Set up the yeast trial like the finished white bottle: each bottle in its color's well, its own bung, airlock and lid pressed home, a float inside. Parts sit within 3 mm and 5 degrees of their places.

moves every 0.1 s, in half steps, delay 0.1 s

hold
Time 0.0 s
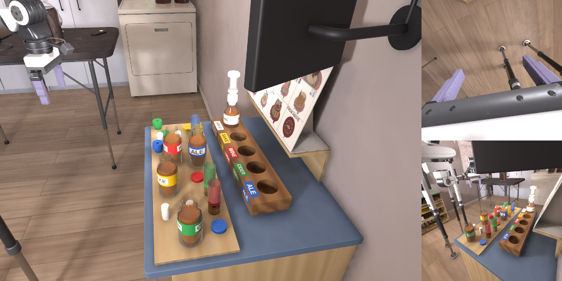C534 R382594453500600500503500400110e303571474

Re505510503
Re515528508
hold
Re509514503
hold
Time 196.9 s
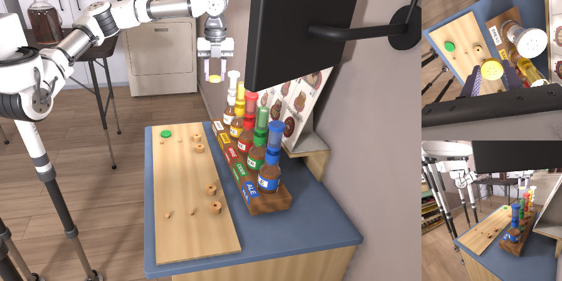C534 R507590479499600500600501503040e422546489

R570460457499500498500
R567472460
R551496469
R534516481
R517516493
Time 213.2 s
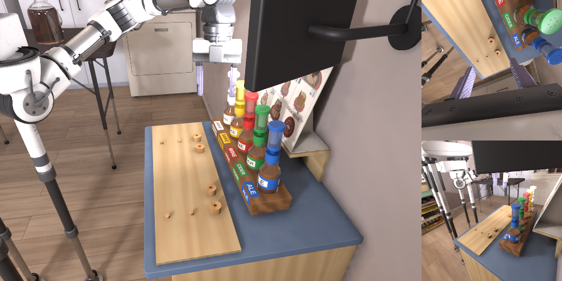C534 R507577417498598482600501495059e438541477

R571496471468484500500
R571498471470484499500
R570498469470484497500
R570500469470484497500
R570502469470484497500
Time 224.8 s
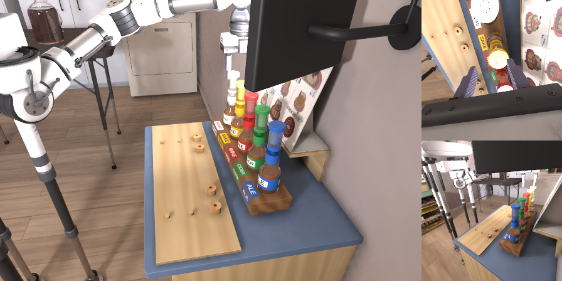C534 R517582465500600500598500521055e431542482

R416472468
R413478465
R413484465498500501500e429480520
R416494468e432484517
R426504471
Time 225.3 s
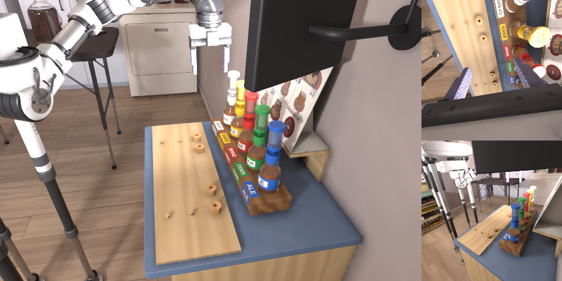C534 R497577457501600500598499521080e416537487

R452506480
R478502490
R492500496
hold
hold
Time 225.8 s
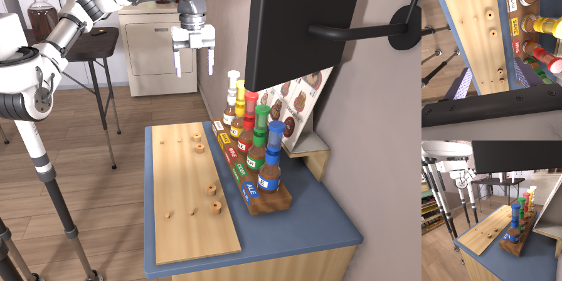C534 R488578453500600500598500521080e408536489

hold
hold
hold
hold
hold
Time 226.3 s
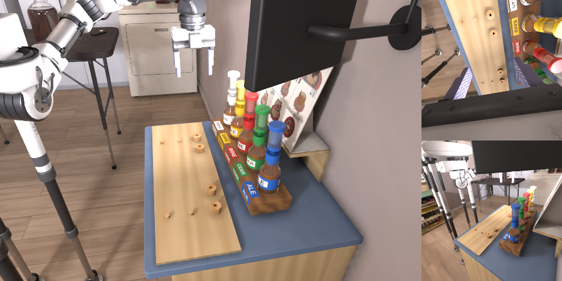C534 R488578453500600500598500521080e408536489

hold
hold
hold
hold
hold
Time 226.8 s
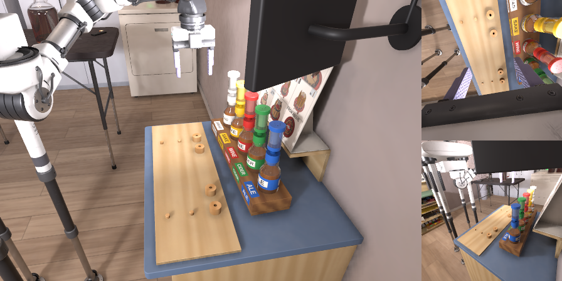C534 R488578453500600500598500521080e408536489

done
